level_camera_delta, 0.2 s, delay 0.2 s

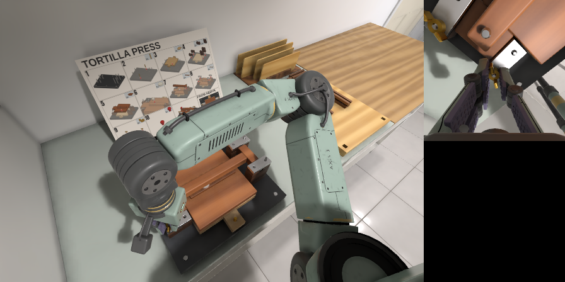R -83 478 146, 0 100 0, 97 -1 -23, 13. Base. Camera 1444, 2 78 63, 100 -3 0

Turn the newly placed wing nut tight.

R500498500500501500511 B500500500
